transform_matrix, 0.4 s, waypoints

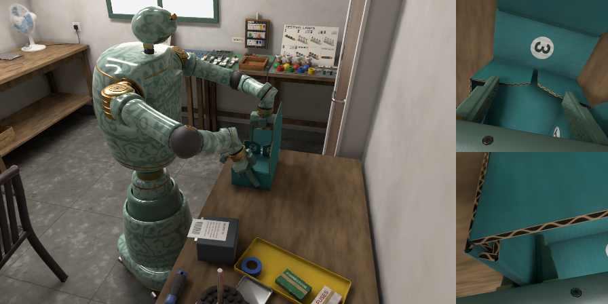R 525 -127 30, 54 -2 -84, 4 100 0, 11. L 505 101 82, -3 -11 -99, 100 -1 -3, 81. Base. Camera 664 -1120 794, -21 82 -53, 97 24 0
right matrix: -0.838 0.039 0.544 0.525 0.031 0.999 -0.025 -0.127 -0.545 -0.004 -0.839 0.030; gripper: 0.011
left matrix: 0.011 1.000 -0.028 0.505 0.994 -0.015 -0.112 0.101 -0.112 -0.027 -0.993 0.082; gripper: 0.081
base: 0.000 0.000 0.000

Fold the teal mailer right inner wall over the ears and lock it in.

right matrix: -0.842 0.047 0.538 0.527 0.032 0.999 -0.037 -0.126 -0.539 -0.014 -0.842 0.025; gripper: 0.000
left matrix: 0.009 0.999 -0.041 0.506 0.994 -0.014 -0.108 0.101 -0.108 -0.039 -0.993 0.072; gripper: 0.082
